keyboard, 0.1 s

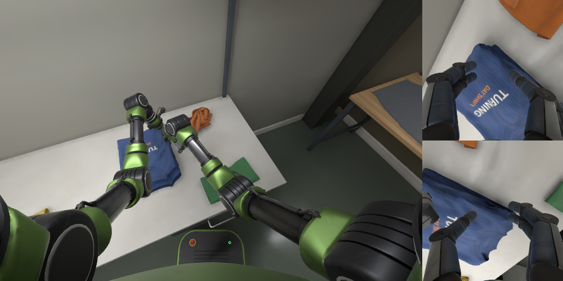R -185 765 456, 0 100 0, 84 0 -54, 55, tips 0 -37 146, 12 36 147, -12 35 146. L -287 762 563, -13 94 32, 82 28 -50, 55, tips 0 37 145, 12 -36 146, -12 -36 147. Base. Head 0 57. Camera 1705, 0 84 54, 100 0 0

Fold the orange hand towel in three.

R> w1 L> w1 B 12 26 -3.1
